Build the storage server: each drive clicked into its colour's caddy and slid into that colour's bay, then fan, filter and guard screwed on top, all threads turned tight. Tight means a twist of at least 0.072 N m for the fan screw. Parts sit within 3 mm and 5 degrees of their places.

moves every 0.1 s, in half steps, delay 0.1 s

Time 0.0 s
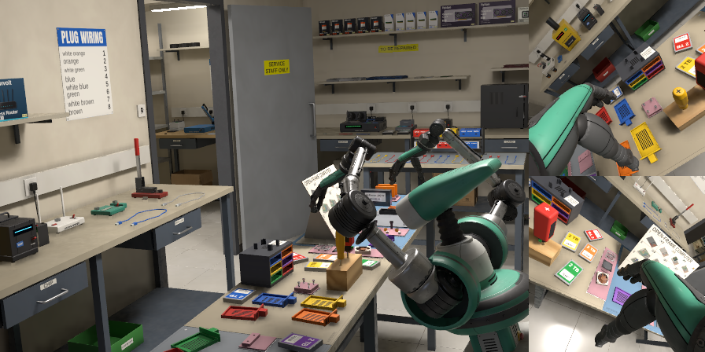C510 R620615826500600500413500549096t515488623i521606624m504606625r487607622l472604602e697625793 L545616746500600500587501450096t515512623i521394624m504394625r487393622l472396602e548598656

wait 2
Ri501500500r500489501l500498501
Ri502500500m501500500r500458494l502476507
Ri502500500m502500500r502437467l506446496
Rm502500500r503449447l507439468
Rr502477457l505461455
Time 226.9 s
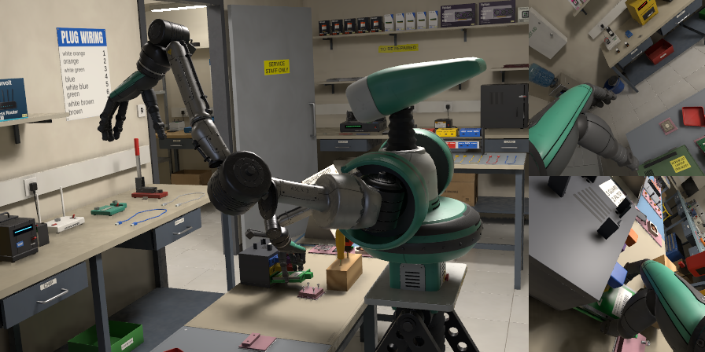C510 R510679777509599494548501588071t513505624i524590626m506591625r490543556l478542551e569596735 L429534589500600500592500461096t515512623i521394624m504394625r487393622l472396602e482553541

R491500504505500505500
R491500504503500505500
R491500504501500504500
R491500504501500504500
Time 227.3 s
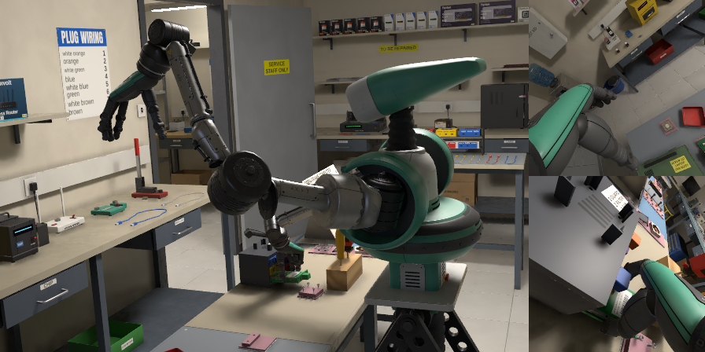C510 R508680778506600496548501588071t514505624i524590626m506591625r490543556l478542551e568596735 L429534589500600500592500461096t515512623i521394624m504394625r487393622l472396602e482553541

R490498506t505542491m500478496
R490498506
R489498504502500500500
R489498504501500502500
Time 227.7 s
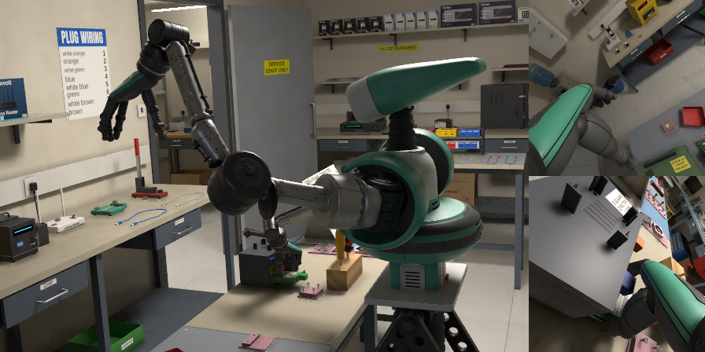C510 R506680780504600497548501588071t515505624i524590626m507591625r490543556l478542551e566597734 L429534589500600500592500461096t515512623i521394624m504394625r487393622l472396602e482553541

R490498506
R490498506501500502500
R491498504
R493498504
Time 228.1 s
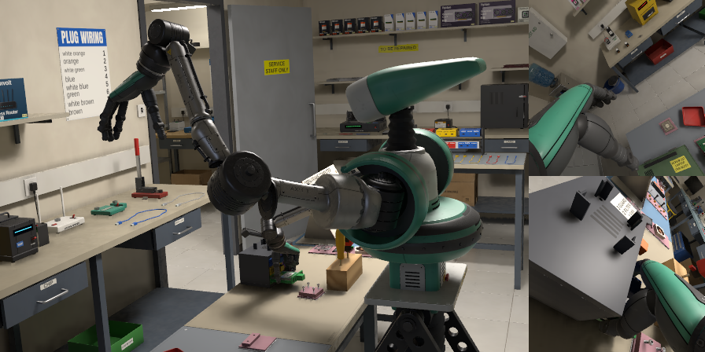C510 R504681781503600497548501588071t516505624i524590626m507591625r490543556l478542551e564597733 L429534589500600500592500461096t515512623i521394624m504394625r487393622l472396602e482553541

hold
hold
Rt502539493i498479499m499481497
Rt501518499i499491500m500491499
Rt500499500i500501500m501500500
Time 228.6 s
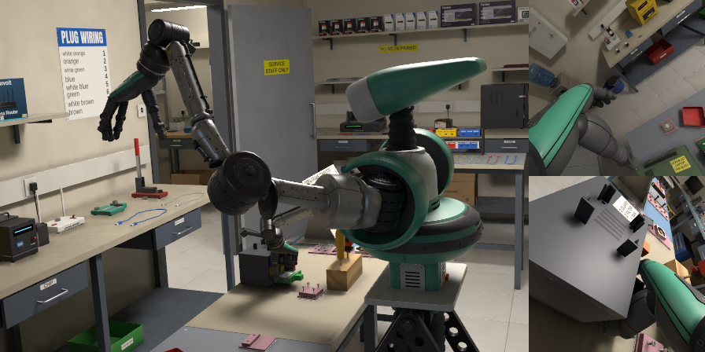C510 R503681781502600498548501588071t516505624i523591626m506591625r490543556l478542551e564597732 L429534589500600500592500461096t515512623i521394624m504394625r487393622l472396602e482553541

Rt500499500m500501500
Rt500499500i500502500m500502500
Rt500499500i500502500m500502500
Rt500497500i500504500m500504500
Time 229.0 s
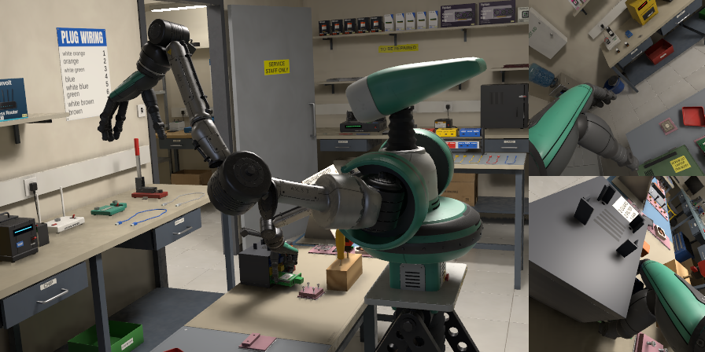C510 R503680781502600498548501588076t515502624i524593626m507593625r490543556l478542551e564597732 L429534589500600500592500461096t515512623i521394624m504394625r487393622l472396602e482553541

Rt500492499i500506500m500505500r500498504l500498504
Rt500495500i500503500m500503500r500499504l500499503
R500490500i500500499m500499500r500498507l501498506
R500478498t500501501i500497500l501500503
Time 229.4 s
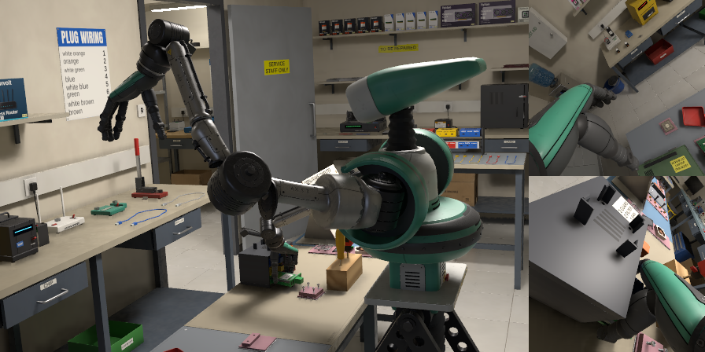C510 R503680781503600498548501588086t515496624i524597625m507596625r490541560l478540555e564597733 L429534589500600500592500461096t515512623i521394624m504394625r487393622l472396602e482553541

R509470488501500502500t500503500i500497500r500500503l500500503e527476518
R521472470504500507500r500500502l500500502
R538482449506500512500t500502500i500499500r500500502
R550496434507500514500
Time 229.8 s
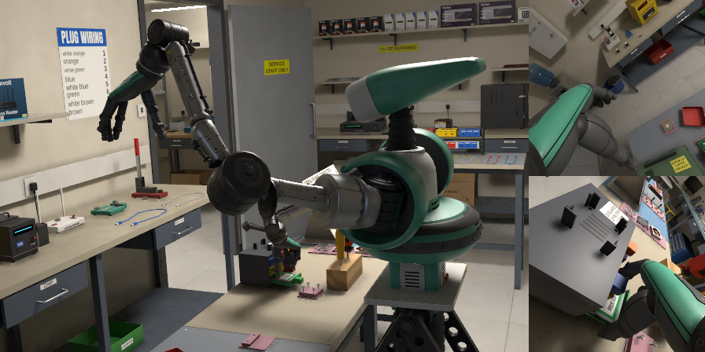C510 R507675776498600501548500588081t515499624i524594625m507595625r490541564l478540558e574593738 L429534589500600500592500461096t515512623i521394624m504394625r487393622l472396602e482553541

R554504426509500516500r500500502l501500501
R553508424508500518500
R543522438505500513500
R528538459503500507500l500499501
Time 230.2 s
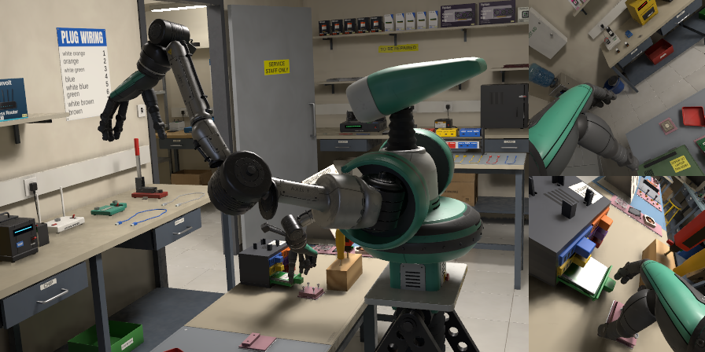C510 R518676761486599507548501588081t515499624i524594625m507595625r490541566l479540559e588591740 L429534589500600500592500461096t515512623i521394624m504394625r487393622l472396602e482553541

R508542485501500504500
R489532502
R481514510500500500500
R482498508
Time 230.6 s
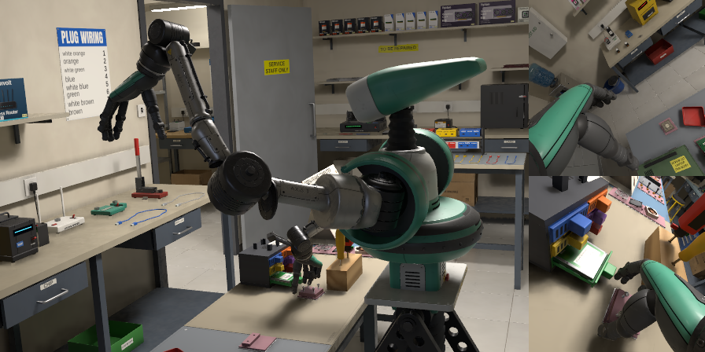C510 R517683760484599507548501588081t515499624i523594625m507595625r490541566l479539560e586594739 L429534589500600500592500461096t515512623i521394624m504394625r487393622l472396602e482553541

R479490512
R472488516
R462492522e466498496
R453496526i501500500
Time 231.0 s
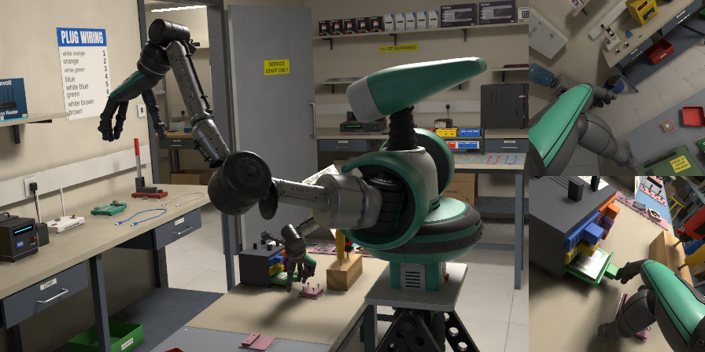C510 R511681763485599507548501588081t515499624i523594625m507595625r490541566l479539560e582594739 L429534589500600500592500461096t515512623i521394624m504394625r487393622l472396602e482553541

R453498526
R460500522
R469498517i501501500
R479498512
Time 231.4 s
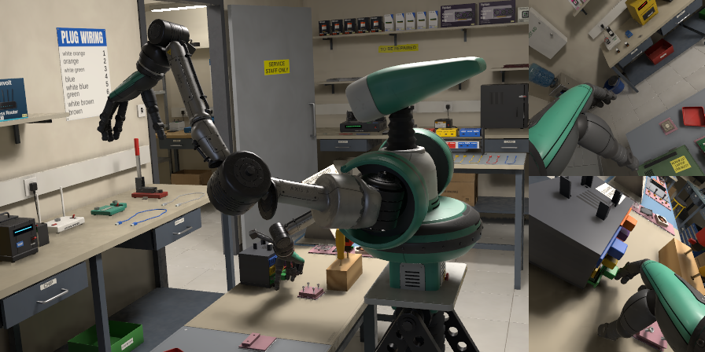C510 R502681768485599507548501588081t515499624i524594625m507595625r490541566l479539560e574596737 L429534589500600500592500461096t515512623i521394624m504394625r487393622l472396602e482553541

R488500506
R495500503
hold
hold
R516488493500498500500t500501500i501499500m500499500
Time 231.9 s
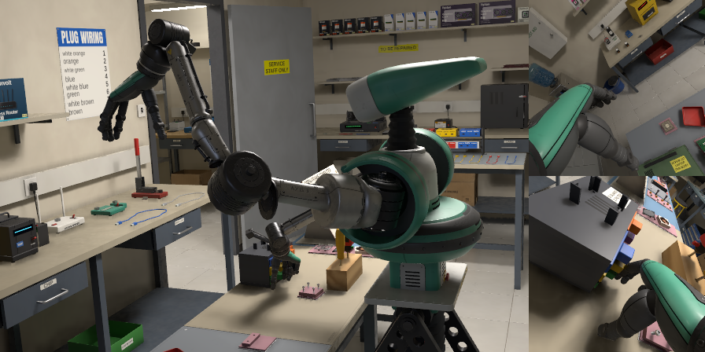C510 R501681769485599507548501588081t515499624i524595625m507595625r490541566l479539560e573596736 L429534589500600500592500461096t515512623i521394624m504394625r487393622l472396602e482553541

R531472489500496498500t500502500i500499500
R538448495499492496500t500512501i499495501m500494500r500500498l500501499
R536428502497486493500t501526499i499487500m499487499r500500497l501500497
R537414509496482491500t499500500i500501500m500499500r500499500l501500500
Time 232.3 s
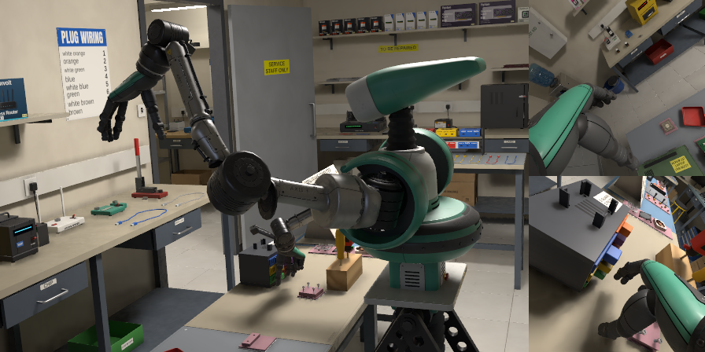C510 R507673768486599507544500590070t515506625i524591626m507591625r490541565l479539559e582591740 L429534589500600500592500461096t515512623i521394624m504394625r487393622l472396602e482553541

R537412509496482491500t499492499i500502499m500502500r500500501l500500501
R535420508496482493500
R529428507497484493500
R525442506497488493500
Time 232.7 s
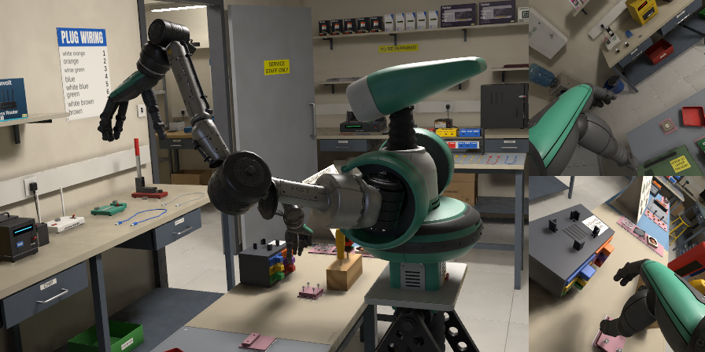C510 R515656769491600503532500595072t514504624i523590625m506590625r490540566l479539560e594583742 L429534589500600500592500461096t515512623i521394624m504394625r487393622l472396602e482553541

R517454506497492495500
R510476502499496498500
R504492501
hold
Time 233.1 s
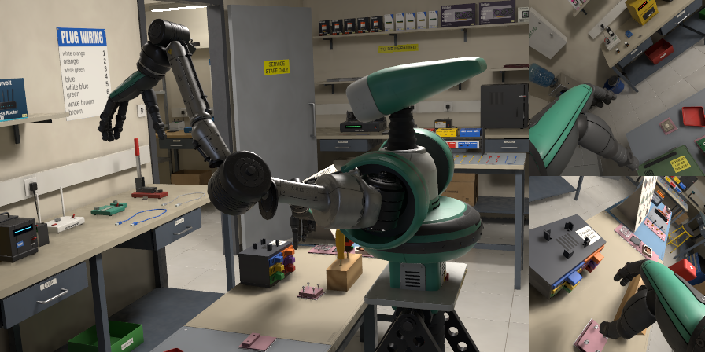C510 R518648770494600501527500596072t514503624i523590625m506590625r490541566l479539560e598580742 L429534589500600500592500461096t515512623i521394624m504394625r487393622l472396602e482553541

hold
hold
B500496500
B500490500
B500482500
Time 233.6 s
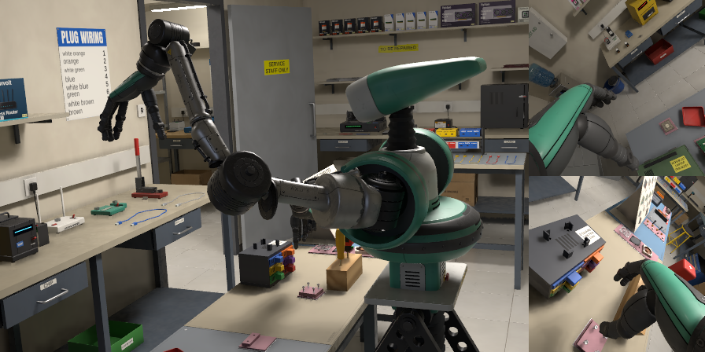C510 R518648771494600502527500596072t514503624i523590625m506590625r490541566l479539560e599580744 L429534589500600501592500461096t515512623i521394624m504394625r487393622l472396602e483553543

B499475500
B499468500
B499462500
B499457500
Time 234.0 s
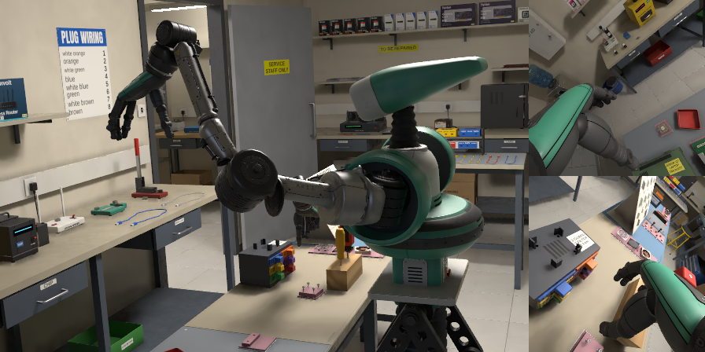C510 R523648781494600502527500596072t514503624i523590625m506590625r490541566l479539560e604580755 L434534599500600500592500461096t515512623i521394624m504394625r487393622l472396602e488553554

R500500502 B499453500
B499450500
B499447500
B499445500
